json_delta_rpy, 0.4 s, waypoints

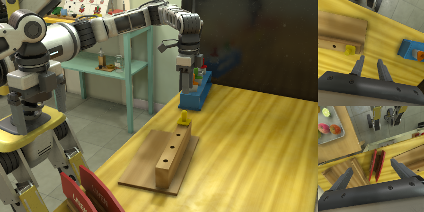R 321 -234 1111, 0 0 -100, 0 100 0, 110. L 453 257 1027, 2 0 -100, -17 98 0, 38. Base. Camera 903 -721 1497, -44 78 -45, 87 50 0

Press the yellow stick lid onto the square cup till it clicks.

{"right": {"position": {"x": -0.1, "y": -0.1, "z": -0.4}}, "left": {"position": {"x": 25.8, "y": -79.5, "z": -17.7}, "rotation": {"roll": -0.2, "pitch": 0.0, "yaw": -1.2}}, "base": {"forward": -0.1, "left": 0.0, "turn_left": 0.0}}
